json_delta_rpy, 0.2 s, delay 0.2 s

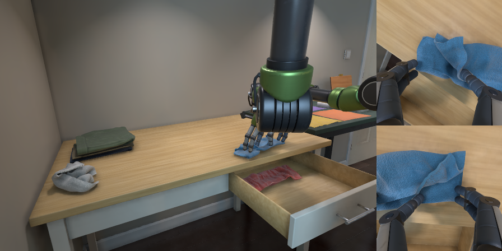R 505 -186 842, 14 0 -99, 22 -97 3, 60, tips 0 -39 146, 12 38 147, -12 38 147. L 468 -22 859, 7 23 -97, 49 -86 -16, 84, tips 0 51 146, 12 -50 147, -12 -50 147. Base. Camera -201 533 1184, 90 -36 -26, -38 -92 -5

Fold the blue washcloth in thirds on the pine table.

{"right": {"grip": 0.48}, "left": {"position": {"x": -8.6, "y": 11.5, "z": -1.4}, "grip": 0.67}}
